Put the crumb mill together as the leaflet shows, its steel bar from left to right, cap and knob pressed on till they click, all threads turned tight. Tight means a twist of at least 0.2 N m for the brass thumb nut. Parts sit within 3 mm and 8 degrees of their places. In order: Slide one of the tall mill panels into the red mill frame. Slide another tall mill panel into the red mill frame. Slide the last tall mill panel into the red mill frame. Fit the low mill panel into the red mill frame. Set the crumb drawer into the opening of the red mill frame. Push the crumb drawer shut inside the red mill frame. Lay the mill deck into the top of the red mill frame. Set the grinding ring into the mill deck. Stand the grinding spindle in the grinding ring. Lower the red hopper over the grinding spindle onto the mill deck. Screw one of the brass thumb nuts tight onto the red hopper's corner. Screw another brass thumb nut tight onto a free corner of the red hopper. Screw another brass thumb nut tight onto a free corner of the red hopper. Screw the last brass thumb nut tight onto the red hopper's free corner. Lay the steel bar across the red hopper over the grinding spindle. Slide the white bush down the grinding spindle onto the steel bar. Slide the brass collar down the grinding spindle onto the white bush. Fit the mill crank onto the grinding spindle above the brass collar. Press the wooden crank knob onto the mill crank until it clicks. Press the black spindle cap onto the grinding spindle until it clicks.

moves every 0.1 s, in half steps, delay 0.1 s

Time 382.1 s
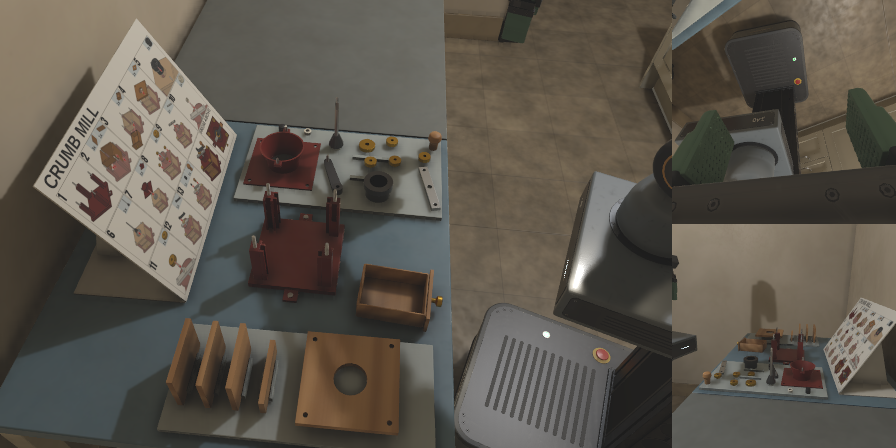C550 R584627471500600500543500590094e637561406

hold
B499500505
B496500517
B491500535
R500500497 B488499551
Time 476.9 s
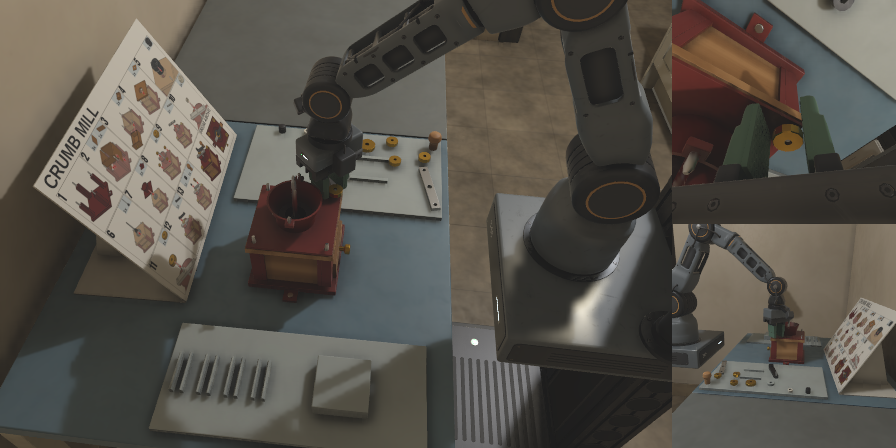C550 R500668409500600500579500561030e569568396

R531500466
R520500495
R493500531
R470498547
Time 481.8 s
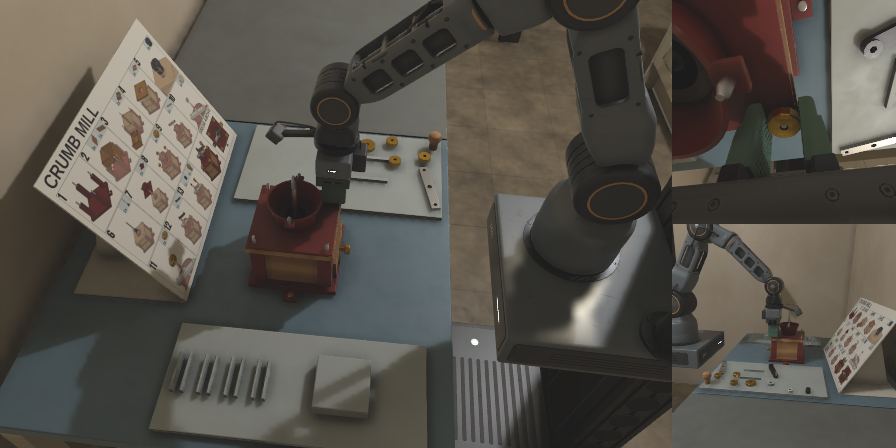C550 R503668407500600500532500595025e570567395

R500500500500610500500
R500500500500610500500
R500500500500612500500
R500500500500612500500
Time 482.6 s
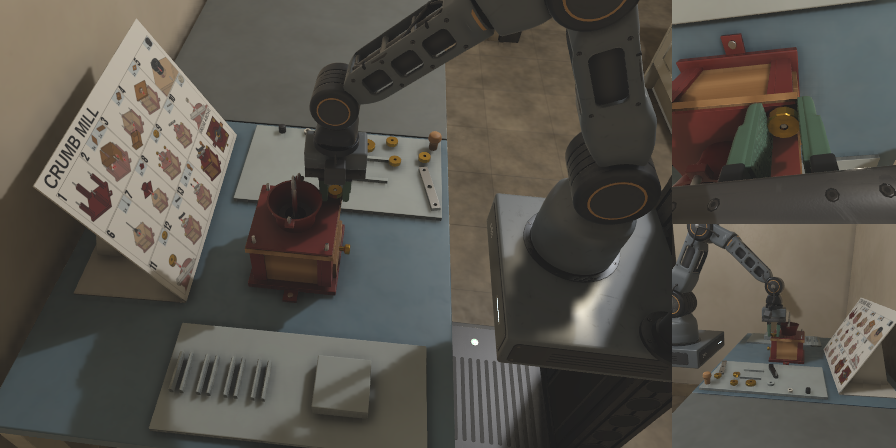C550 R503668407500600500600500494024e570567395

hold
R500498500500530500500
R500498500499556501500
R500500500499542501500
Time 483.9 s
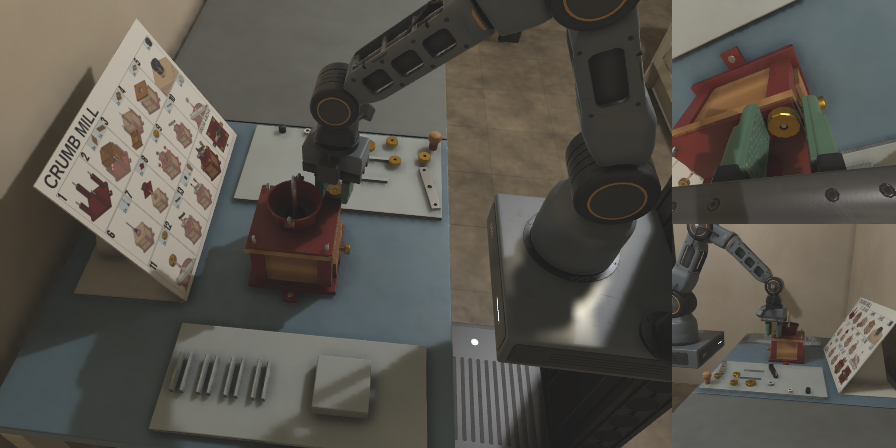C550 R503668407500600500595500468031e570567395

R503468503500498500500
R512468516500484500500
R525478534500468500511
R539498554500452500500
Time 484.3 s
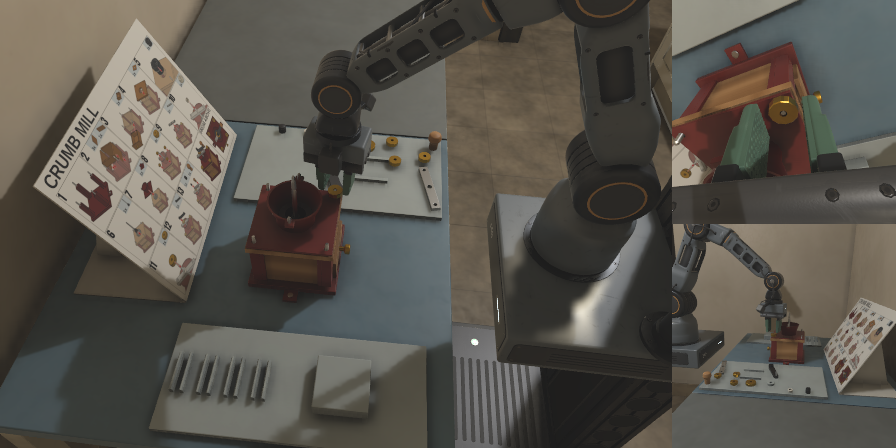C550 R504662409500600500597500476031e575565396

R546514566500440500500
R552524572501434499500
R553526573501430499500
R553526573500430500500
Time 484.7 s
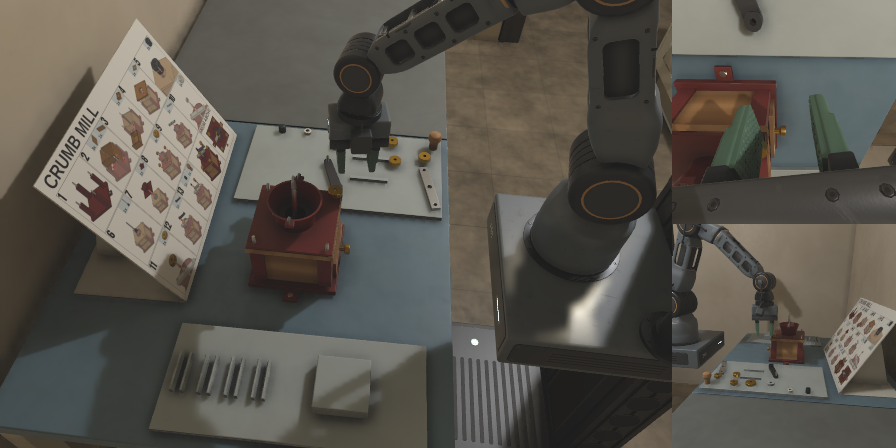C550 R514665423500600500598500520042e579564400

R553526573500430500500
R552526572501430499500
R552526572501432499500
R549532569500436500500
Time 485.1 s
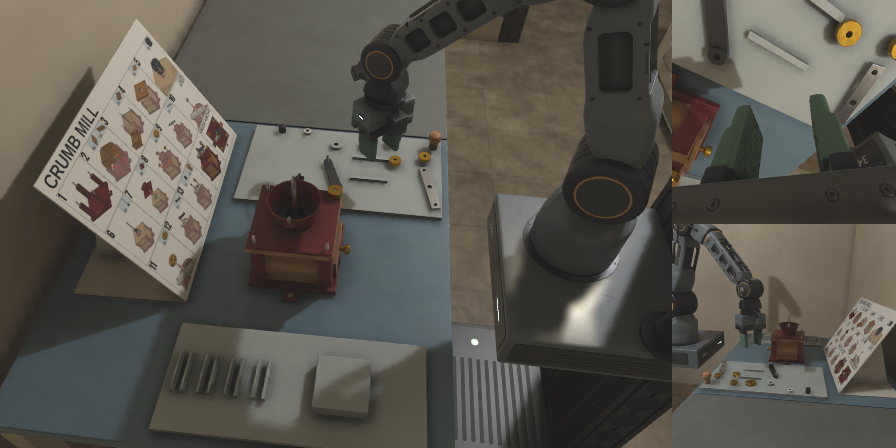C550 R526671439500600499575500566042e580565405

R544536560500444500500
R529536541501460499500
R513532520501480499500
R504520507
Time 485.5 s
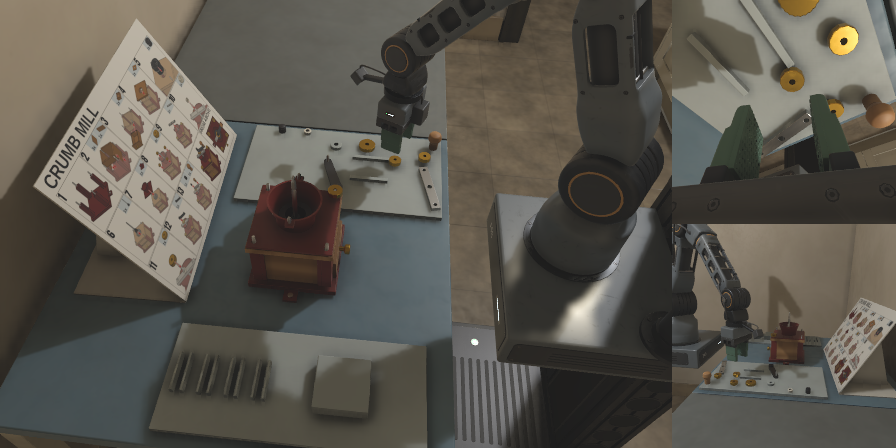C550 R534678450500600499547501588042e578567412

R501506501501498501500
hold
hold
R499514501
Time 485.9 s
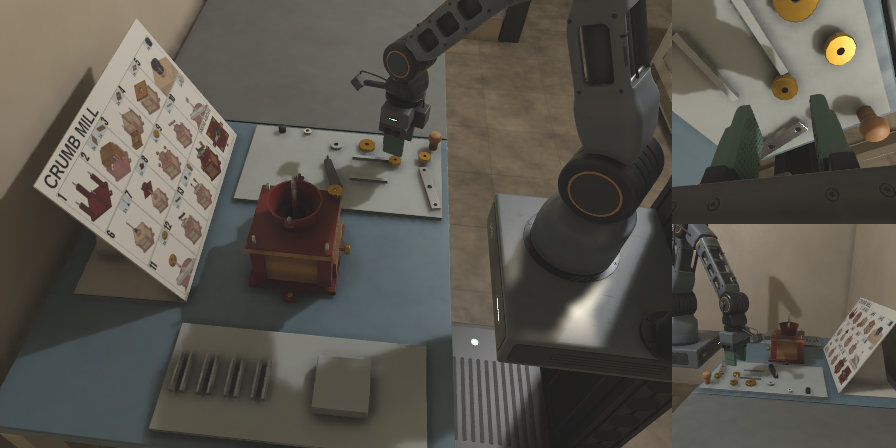C550 R534680450499600499546501589042e578567412

R499528501
R499542501
R499548501
R500544500500500497500
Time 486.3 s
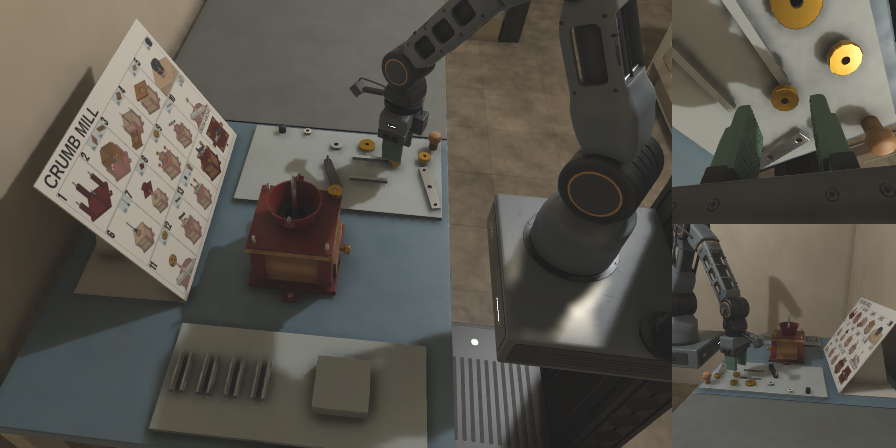C550 R534687450500600499546501589042e573571416

R500532500
R500516500
hold
hold
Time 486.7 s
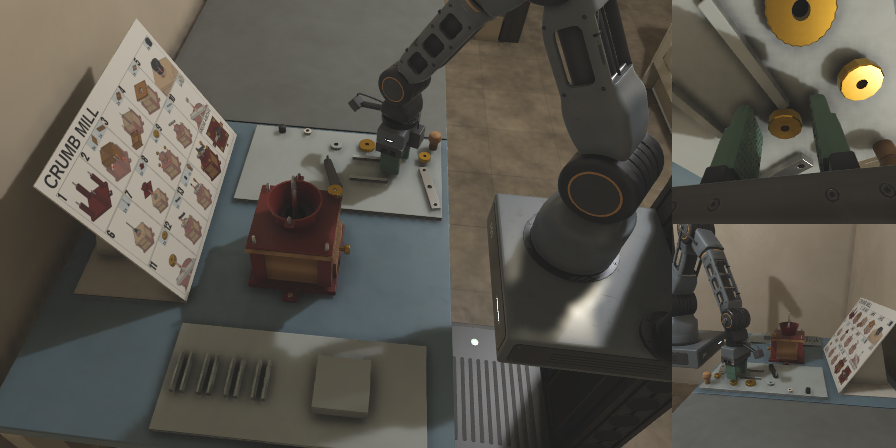C550 R534692450501600500546500589042e570573418

R500500500501500501460
R500500500500500500460
R500500500500500500460
hold
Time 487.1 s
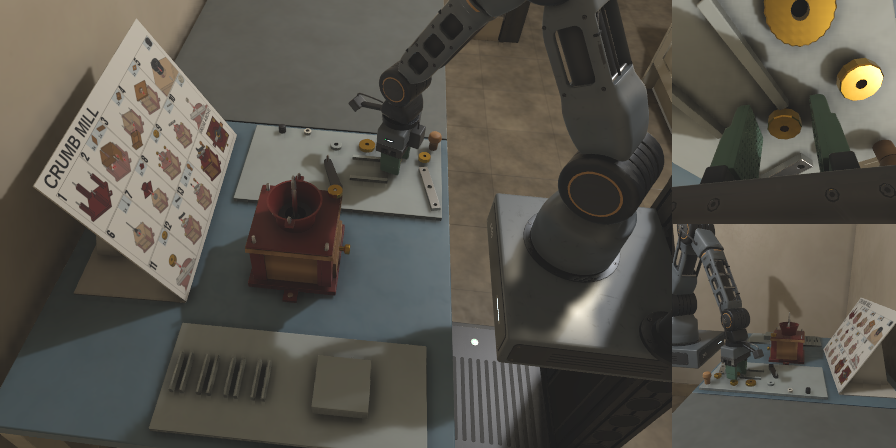C550 R534692451501600500546500589038e570573418

R500500500500500500462
hold
hold
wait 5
R497482494
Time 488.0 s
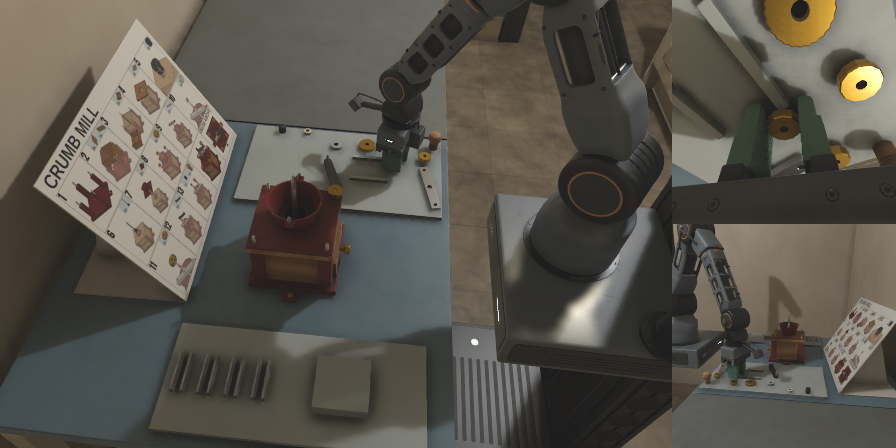C550 R534692450501600500546500589025e570573418

R494462487500498500500
R481446461500494500500
R469440436500490500500
R461442422500488500500
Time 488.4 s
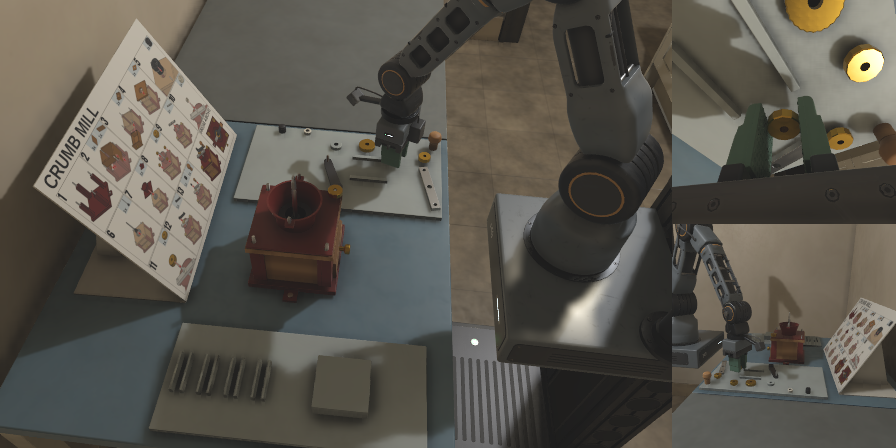C550 R531684445501600500543500590025e575568410

R459448416499488501500
R456450413499486501500
R457450412499486499500
R457450412499486499500
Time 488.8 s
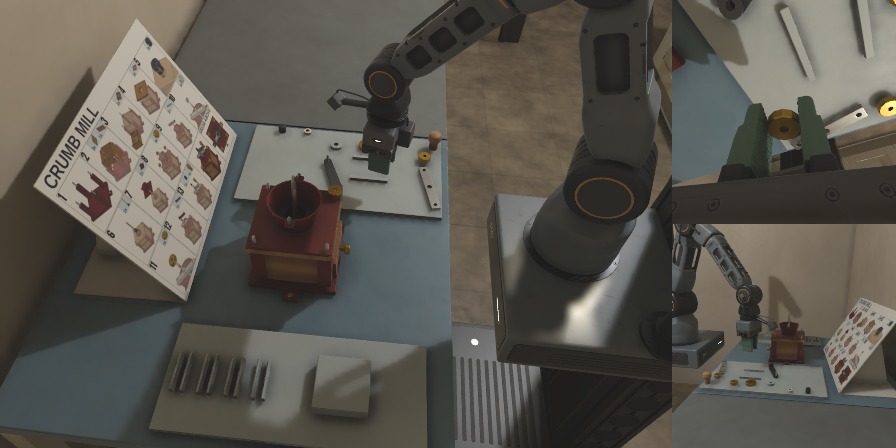C550 R522672427500600500534499594025e579564400

R456452413499486501500
R456452413499486501500
R456450413499488501500
R456450413499488499500
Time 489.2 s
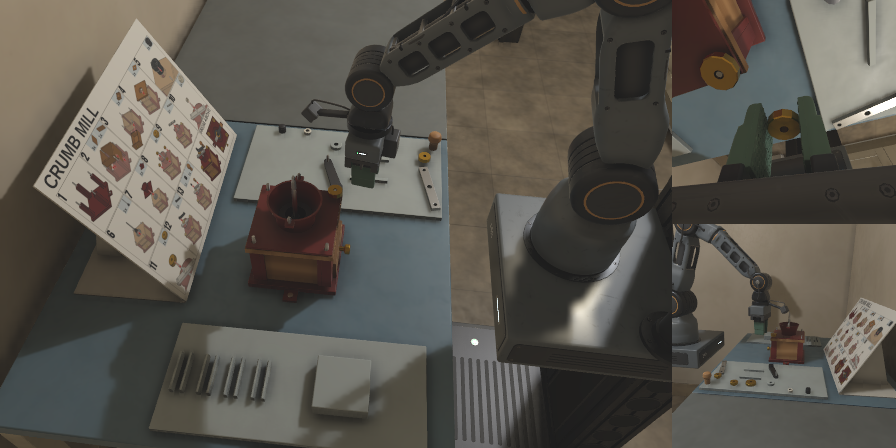C550 R513662408500600500525499597025e582563394

R457454412499486499500
R455464409499486501500
R453478410499486501500
R460514423500488500500
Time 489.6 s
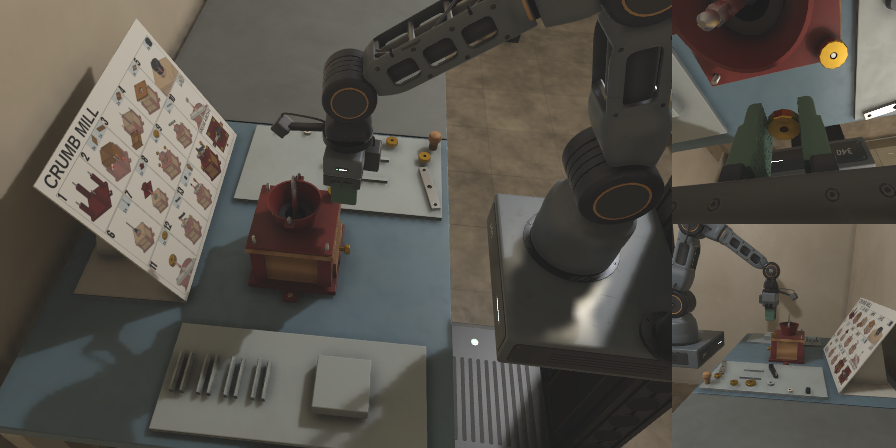C550 R503653386500600500514500599025e578564389

R470548441500490500500
R483558467
R492548488
R499528499
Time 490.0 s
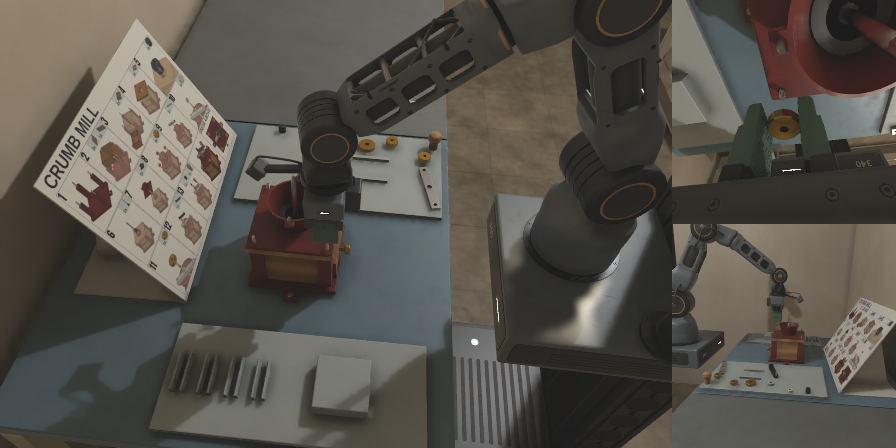C550 R499662378501600501509499600025e570567386

hold
hold
R501500501
R501502501
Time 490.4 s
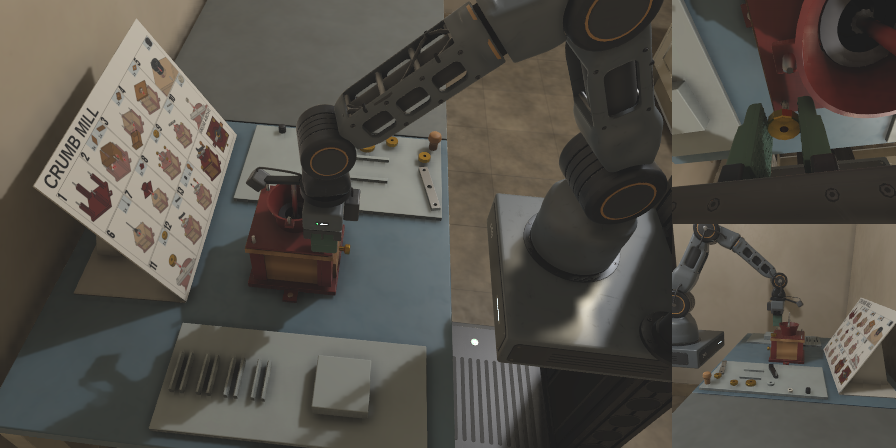C550 R499664378500600500509500600025e569568386

R501508501
R501514501
R500518500
R500516500
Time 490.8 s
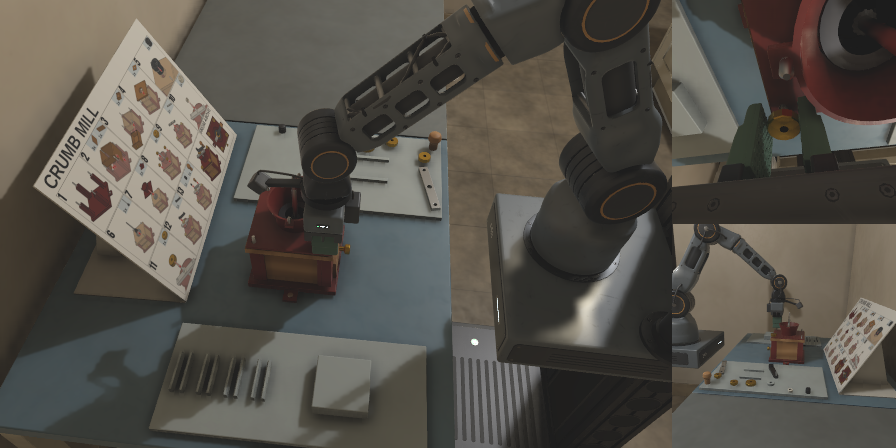C550 R499667378500600500510500600025e568568386

R500510500
hold
hold
R500504500500546500500
R500504500500592500500
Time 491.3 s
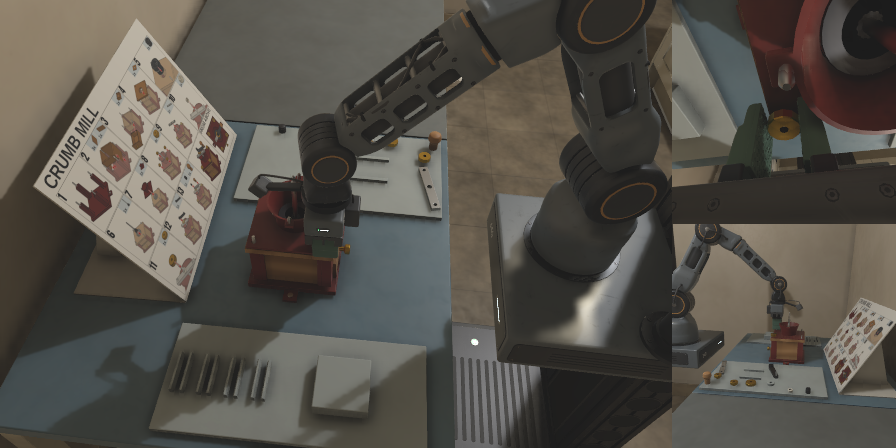C550 R499668378500600500513499599024e568568386

R500504500500610500500
R499504499499602501510
R499504499499564501504
R500504497500526500500
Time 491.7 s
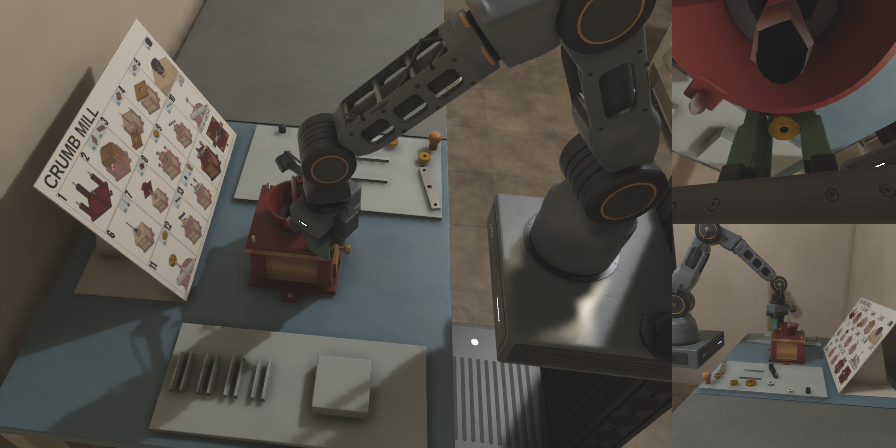C550 R499668378500600500576500565024e568568386

R504502483
R510502472
R516502482
R514500503
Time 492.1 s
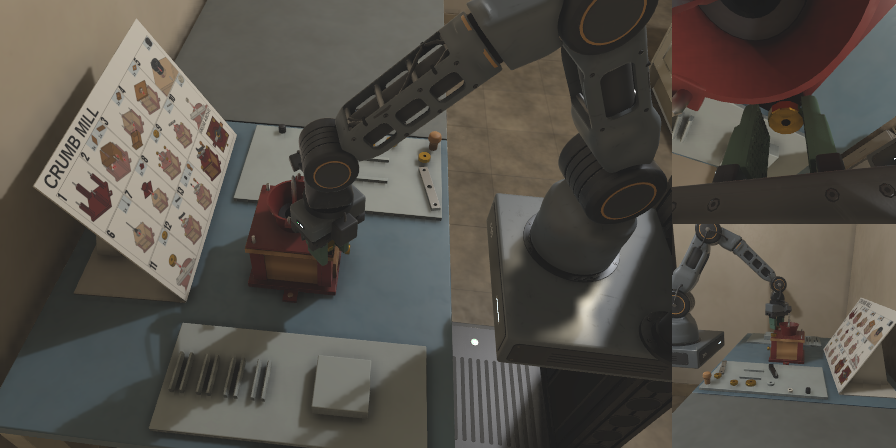C550 R501668375501600500579499561030e569568385

R490500531
R468500548
R466500534
R480500502
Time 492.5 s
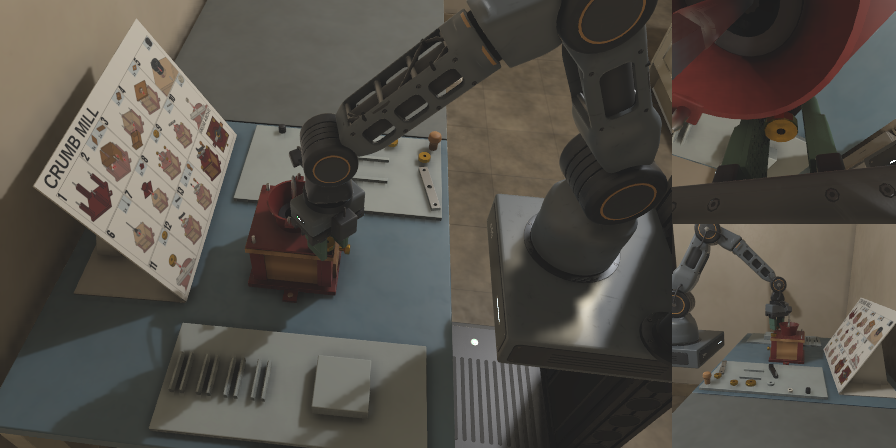C550 R497668381501600500579500561028e566569387

R509500468
R530498453
R530498465
R519500494
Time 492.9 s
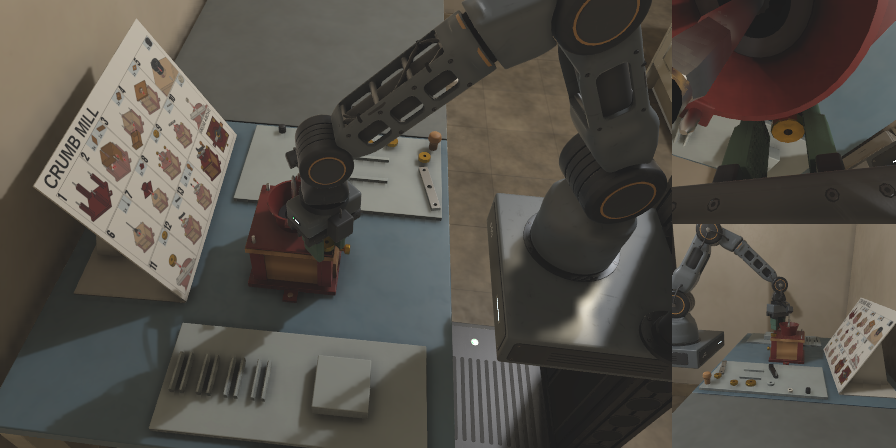C550 R500668376501600500579499561029e569568385

R494500529
R471500548
R466500534
R479500503
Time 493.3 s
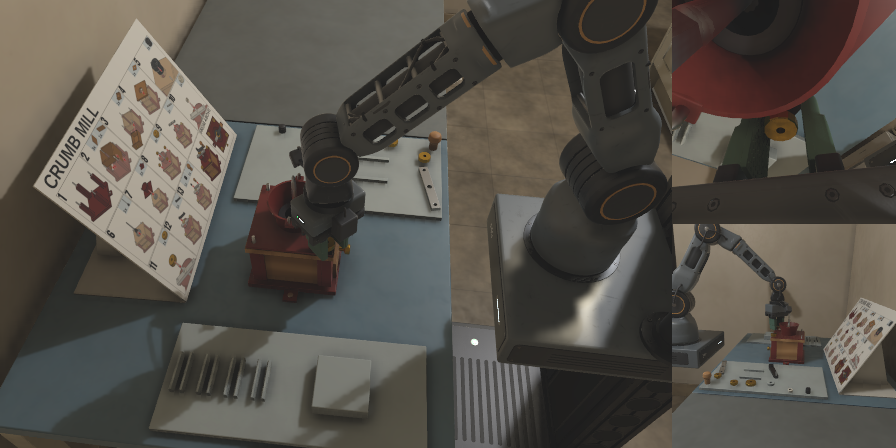C550 R498668381501600500579500561029e566569387

R507500469
R529498452
R531498466
R519500494
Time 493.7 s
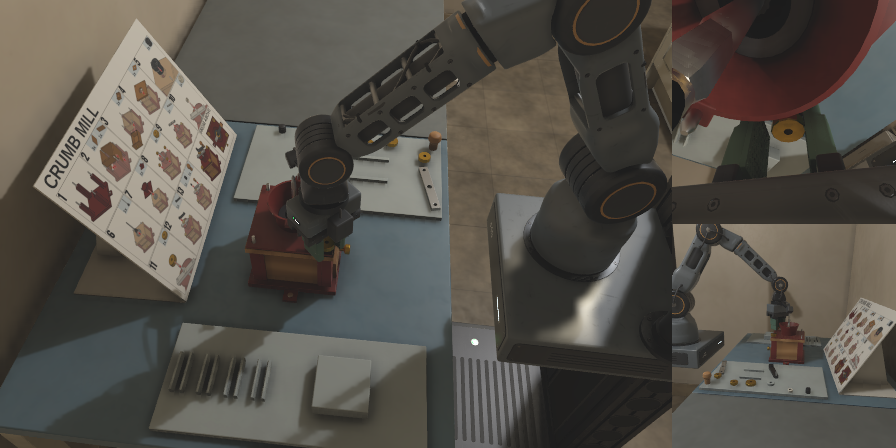C550 R500668376501600500579499561029e569568385

R494500529
R470500547
R467500532
R479500503
